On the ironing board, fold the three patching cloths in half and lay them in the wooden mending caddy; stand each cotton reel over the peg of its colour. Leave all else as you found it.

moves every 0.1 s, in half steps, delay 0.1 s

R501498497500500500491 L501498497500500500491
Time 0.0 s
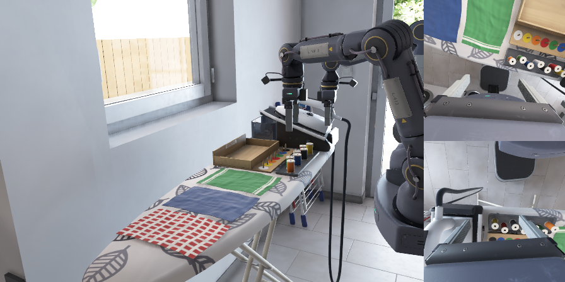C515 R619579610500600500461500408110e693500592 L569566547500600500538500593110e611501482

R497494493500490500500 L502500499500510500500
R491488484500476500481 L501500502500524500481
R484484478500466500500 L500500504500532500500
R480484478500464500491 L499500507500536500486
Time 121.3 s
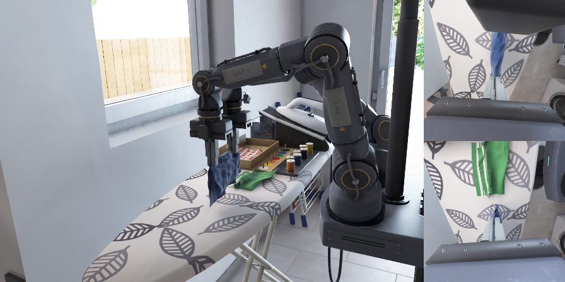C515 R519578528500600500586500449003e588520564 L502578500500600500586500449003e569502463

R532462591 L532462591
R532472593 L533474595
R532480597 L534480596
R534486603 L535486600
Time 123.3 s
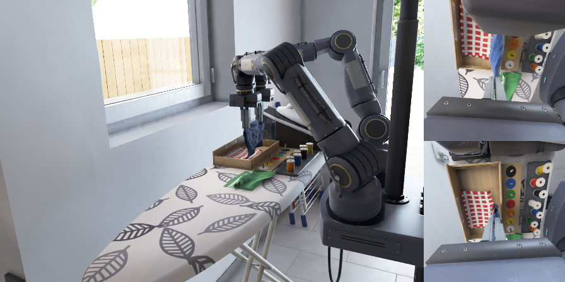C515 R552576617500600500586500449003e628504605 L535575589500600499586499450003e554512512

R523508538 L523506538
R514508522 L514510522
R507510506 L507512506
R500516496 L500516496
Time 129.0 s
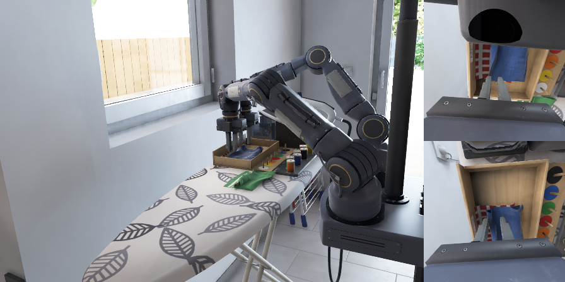C515 R538602632500600500586500449018e610517614 L523602606500600500586500449006e547531532

R507526495 L506526493
R499526498 L499526498
R494520502 L492520501
R487512505 L487512505
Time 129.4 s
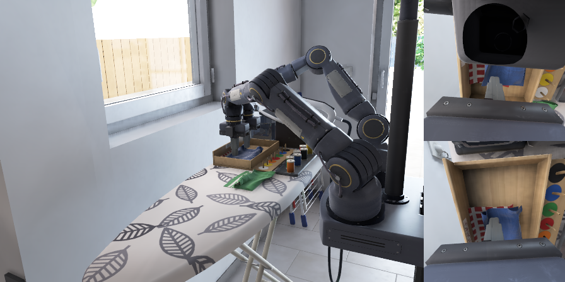C515 R539607631500600500586500449000e610518614 L525607606500600500586500449000e547531532

R482504508 L483504507
R480502509 L480502510
R480502510 L480502510
R484502509 L482502510
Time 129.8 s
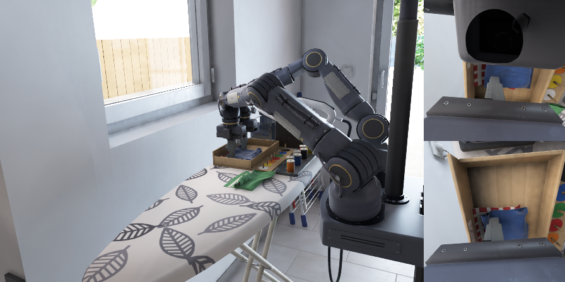C515 R536609633500600500586500449000e606520615 L521609607500600500586500449000e546535535

R487502505 L487502505
R489500505 L491500504
L494500502
R497496499 L498498501
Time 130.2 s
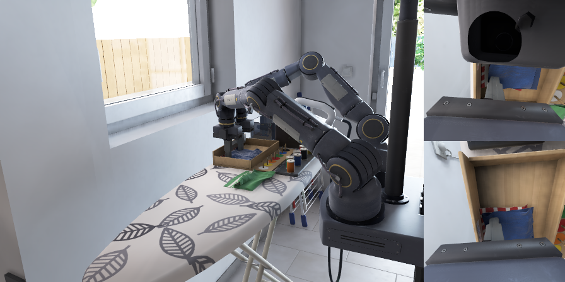C515 R533610635500600500586500449000e604523616 L518610609500600500586500449000e545538537

R503486497 L503486497
R505472496 L507472495
R510456494 L510456492
R515444489502500499510 L515446489501500502510
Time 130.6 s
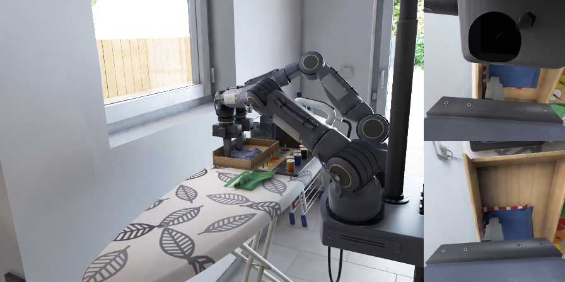C515 R533608635500600500586500449000e604522615 L518608609500600500586500449000e546537537

R522436484 L522436484
R527436482 L529436481e508468477
R521458487 L521458487
L508482492
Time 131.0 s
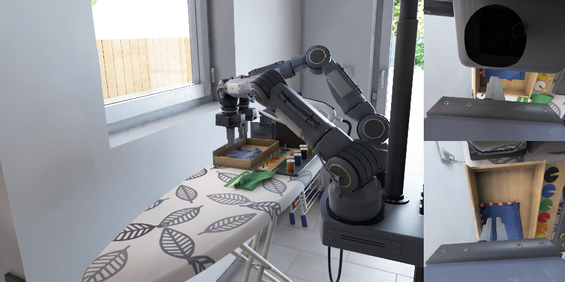C515 R537596632500600500586500449010e610516613 L522596607499600500586501449002e548530533

R501498497
hold
hold
hold
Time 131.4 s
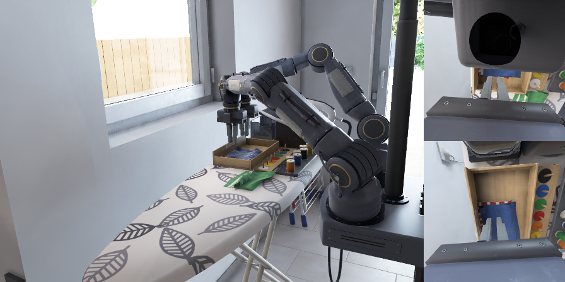C515 R538594632501600500586500449010e611516612 L523594607499600500586500449010e548530532

hold
R502496480500502500505 L502496480500500500505
R502492458501502502510 L502494458500500500510
R504490438501502502500 L503490440502502499500
R507488430500502500514 L506490430501502497507
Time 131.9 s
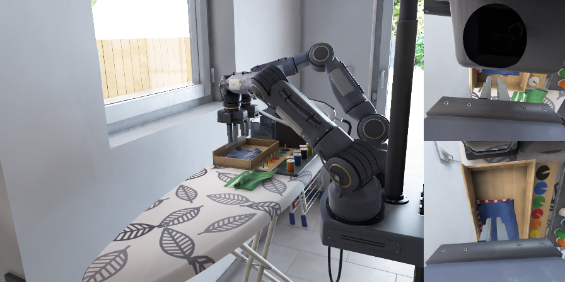C515 R538593628500600500586500448011e612514611 L523593603499600500586501449019e548527528

R509490423 L507488423499502498500
R512490415500502500505 L507490414500502500505
R516492409 L510492409500504500500
R520494403498502501505 L514494403500504500505
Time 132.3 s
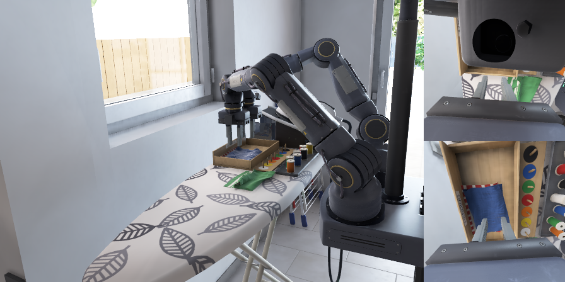C515 R539591613500600500585500447030e614510606 L524591588500600500585500448031e547518514

R523496399498504501500 L515496401
R525500399 L517500400
R525506400500502500500 L518506399499502498500
R526512402500502500500 L519512401
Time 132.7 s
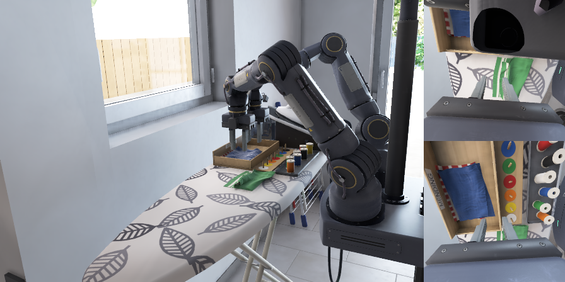C515 R543591593500600500584500445035e617506600 L527591568500600501584500446036e550509496

R529520403 L520520403500504500500
R527526410500502500500 L519526410
R527538419498502501500 L518536419
R524546429498502501500 L516546430497502499500
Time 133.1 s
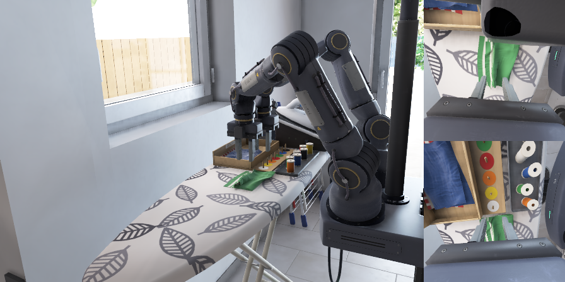C515 R549595574500600501583501444035e617504594 L530595549500600501583501444036e557505481

R521554446 L514554446
R514556462500502500500 L510556461500504500500
R509554479500504500500 L506552478
R504546490 L504546490500502500500
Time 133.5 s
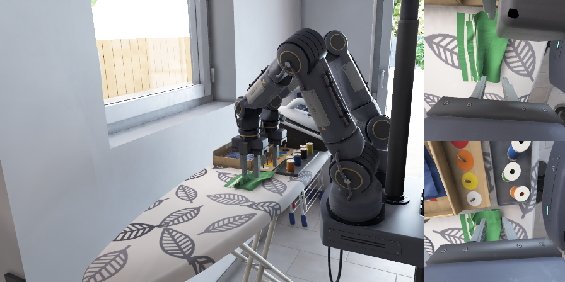C515 R552606562500600500582500443035e613505590 L533606537500600500582500443036e558504477

R503528497 L503528497
hold
hold
hold
